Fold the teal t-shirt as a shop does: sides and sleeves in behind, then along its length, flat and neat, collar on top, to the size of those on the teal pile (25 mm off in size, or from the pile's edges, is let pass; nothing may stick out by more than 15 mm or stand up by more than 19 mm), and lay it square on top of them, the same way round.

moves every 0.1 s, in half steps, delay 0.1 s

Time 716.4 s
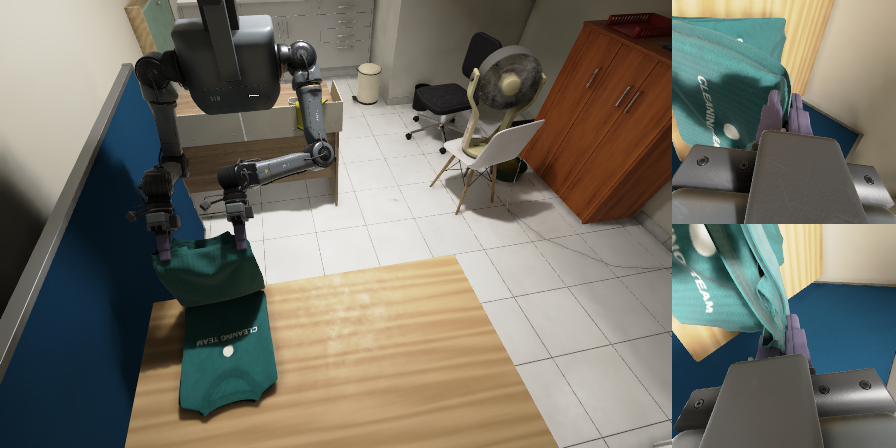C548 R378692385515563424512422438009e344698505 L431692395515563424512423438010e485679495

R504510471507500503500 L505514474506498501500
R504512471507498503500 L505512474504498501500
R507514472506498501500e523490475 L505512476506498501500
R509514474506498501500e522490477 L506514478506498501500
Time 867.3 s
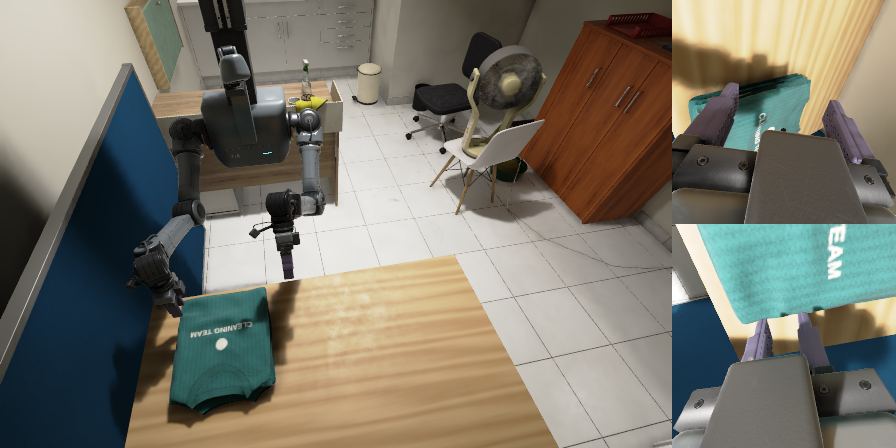C548 R375737371502600492522491403030e365716457 L464712388511577437513436425094e476733486

hold
hold
hold
R502494502496500499500
R507486503494500499506
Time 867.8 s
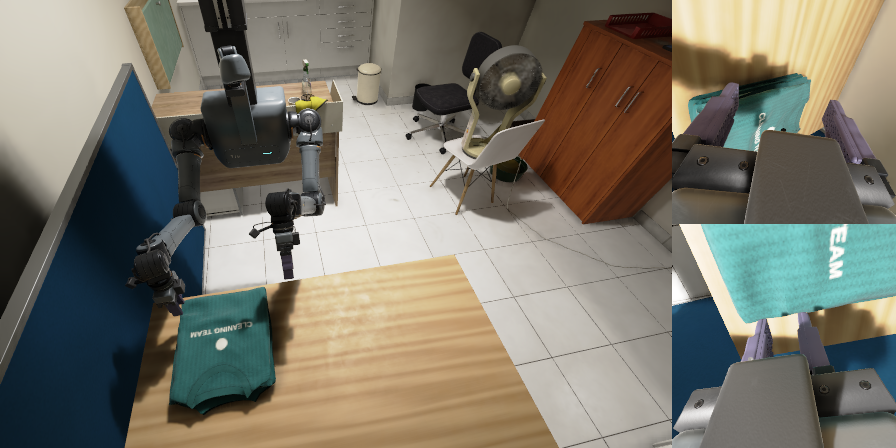C548 R376737372502600492522492403030e365718457 L464712388511576437513436425094e476733486

R513480503489502498500e504516509
R517472505485502497512e505522513
R520466508483500495500
R524462507481500496514
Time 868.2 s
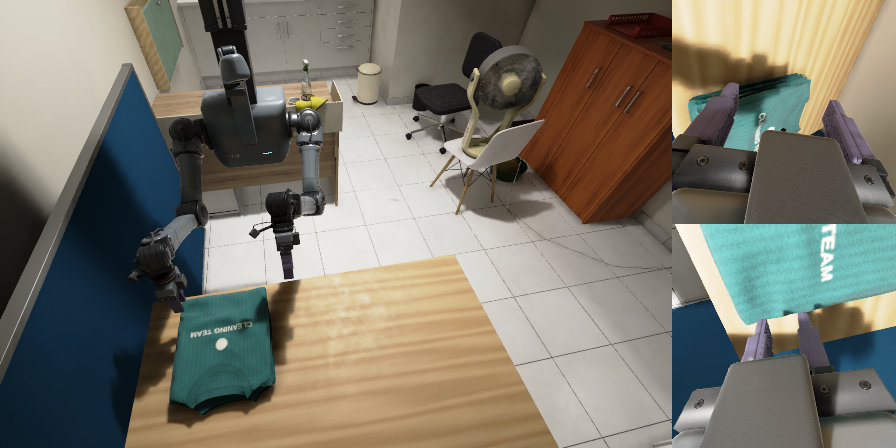C548 R378732372503599484521483404035e366721459 L464712388511577437513436425094e476732486

R526462507481502496500
R530466506481502496510
R532468506478502494500
R532470508478500494511
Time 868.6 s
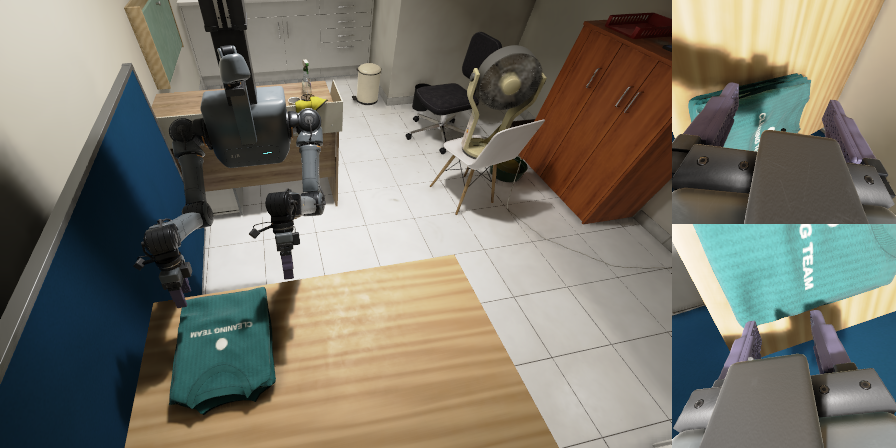C548 R384724374506595469519468407059e370725462 L464712388511577437513436424094e477733486

R534470507478500494500
R536472505477500497511
R538474505477502497500
R538476507478502494509
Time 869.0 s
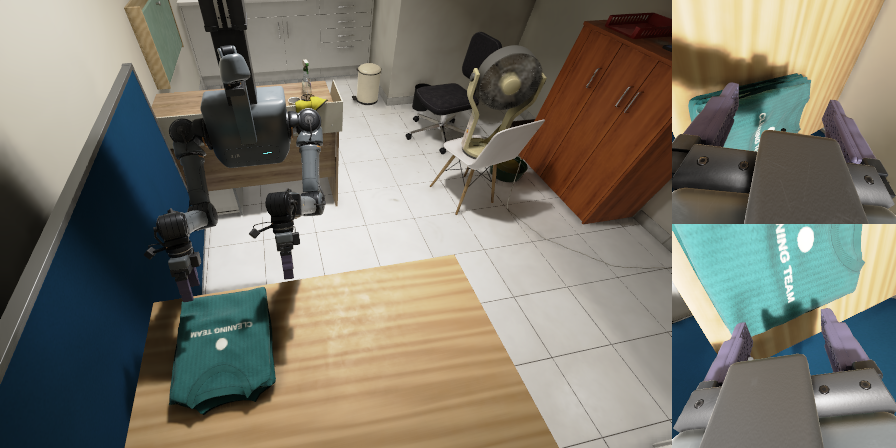C548 R392717375509588453517452414082e371730466 L464712388511577437513436424094e476733486

R538478507480500494500
R534484505483500495503
R525490501487500498500
R515494501492500500500
